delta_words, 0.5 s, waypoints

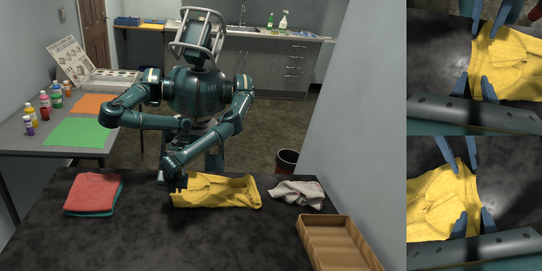R -49 751 916, -3 89 -45, -100 0 7, 31. L -57 750 801, 3 90 44, 100 0 -8, 31. Base. Camera 1540, 4 52 85, 100 -8 0

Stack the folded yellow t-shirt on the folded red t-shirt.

R right 13 down 8 away 7 tipaway 2 open 17 L right 14 down 9 near 9 tipnear 2 open 17 B500500500
